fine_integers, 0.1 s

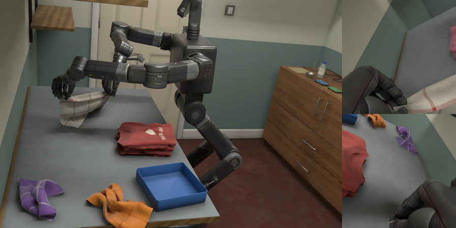R 405 150 160, 3 6 -100, 50 86 7, 0, tips 15 43 126, 20 52 126, 4 51 126, -13 48 122, -28 49 109. L 620 207 158, 8 -14 -99, -50 85 -16, 0, tips 16 -42 122, 21 -57 124, 4 -57 124, -12 -54 121, -28 -56 109. Base. Camera 586 1742 784, -26 -88 -40, -96 23 13
40544,14962,15991,8104,30178,1049,0,1478,4255,12556,1983,5195,12606,427,5061,12630,-1264,4766,12200,-2803,4887,10937,62021,20748,15753,-8053,29877,-2376,20,1566,-4176,12167,2053,-5708,12432,404,-5685,12406,-1214,-5357,12123,-2783,-5579,10898,0,0,0

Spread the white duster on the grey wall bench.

41292,13204,18306,8368,30097,1253,54,1724,6614,11613,1968,3751,12002,480,4295,12250,-1258,4733,12185,-2785,4876,10934,63122,18338,18188,-8136,29709,-2899,0,1701,-5143,11783,2019,-4943,12153,418,-5437,12295,-1215,-5350,12124,-2776,-5575,10899,4,23,-1
